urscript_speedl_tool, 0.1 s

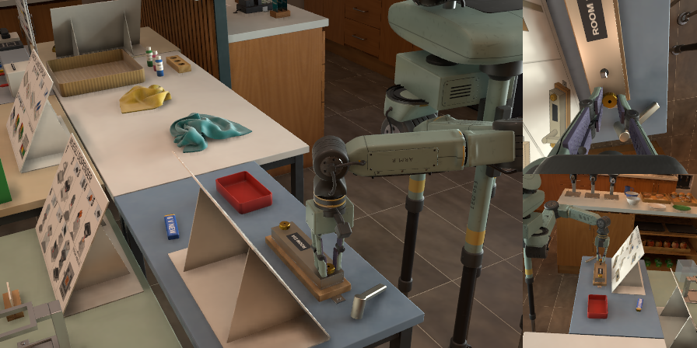R 112 751 996, 0 100 0, 96 0 27, 23. Base. Camera 1621, -2 47 88, 100 4 0

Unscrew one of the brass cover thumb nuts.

speedl(in_tool([0.000, 0.000, 0.000, 0.00, -0.03, -2.00]), a=5)
rq_move(221)
set_base([0.000, 0.000, 0.00])
